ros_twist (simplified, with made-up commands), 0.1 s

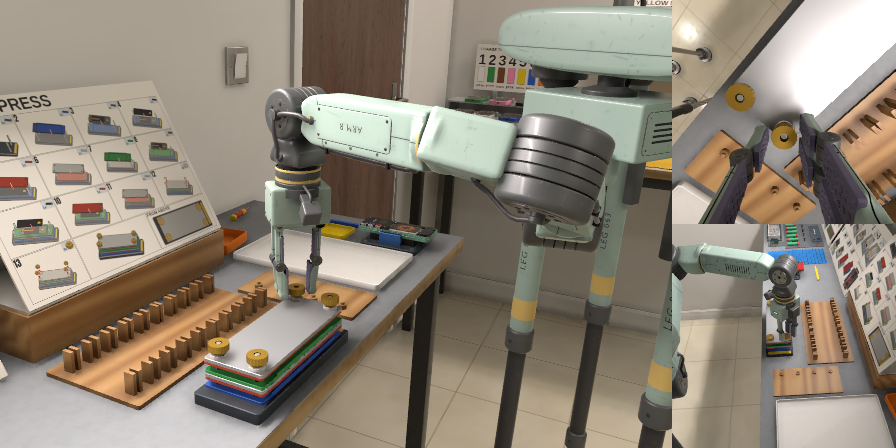R 592 -169 938, 0 0 -100, 96 -29 0, 31. Base. Camera 1034 572 1306, -54 -78 -31, -83 56 3

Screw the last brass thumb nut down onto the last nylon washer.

twist: {linear: {x: 0.000, y: -0.003, z: -0.005}, angular: {x: 0.00, y: 0.01, z: -2.07}}
gripper: {position: 0.019}
cmd_vel: {linear: {x: 0.000, y: 0.000}, angular: {z: 0.00}}
